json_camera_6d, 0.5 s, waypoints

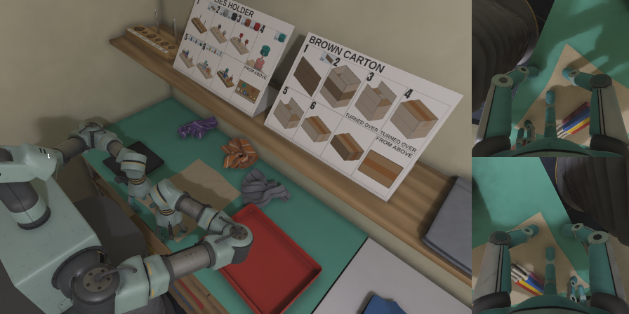R -243 282 1142, -6 70 71, -96 -23 14, 43, tips 0 -30 147, 26 15 146, -25 15 146. L -369 187 1225, -6 70 71, -26 -70 67, 45, tips 0 31 147, 26 -15 147, -27 -15 147. Base. Camera 1043, 6 -70 -71
{"right": {"position": [-0.243, 0.282, 1.142], "rotation": [-0.264, 0.677, -0.687, -0.962, -0.231, 0.142], "gripper": 0.043, "thumb": [0.000, -0.030, 0.147], "index": [0.026, 0.015, 0.146], "middle": [-0.025, 0.015, 0.146]}, "left": {"position": [-0.369, 0.187, 1.225], "rotation": [-0.965, 0.142, -0.221, -0.255, -0.702, 0.665], "gripper": 0.045, "thumb": [0.000, 0.031, 0.147], "index": [0.026, -0.015, 0.147], "middle": [-0.027, -0.015, 0.147]}, "base": [0.000, 0.000, 0.000]}

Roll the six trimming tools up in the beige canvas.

{"right": {"position": [-0.243, 0.284, 1.144], "rotation": [-0.264, 0.676, -0.687, -0.962, -0.231, 0.142], "gripper": 0.044, "thumb": [0.000, -0.030, 0.147], "index": [0.026, 0.015, 0.146], "middle": [-0.025, 0.015, 0.146]}, "left": {"position": [-0.369, 0.189, 1.227], "rotation": [-0.965, 0.142, -0.220, -0.255, -0.702, 0.665], "gripper": 0.044, "thumb": [0.000, 0.030, 0.147], "index": [0.026, -0.015, 0.147], "middle": [-0.026, -0.015, 0.146]}, "base": [0.000, 0.000, 0.000]}
